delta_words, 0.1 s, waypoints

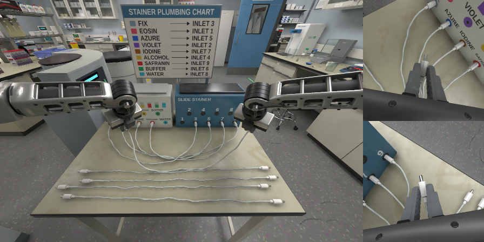R 279 333 387, 34 87 36, 73 0 -69, 12. L -233 330 393, -35 87 35, 71 1 70, 12. Base. Head 0 37. Camera 462, 0 60 80, 100 0 0

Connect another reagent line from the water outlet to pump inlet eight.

R left 16 up 17 away 42 ccw 19 close 12 L right 83 down 9 away 32 cw 21 close 12 B500500500 E505500
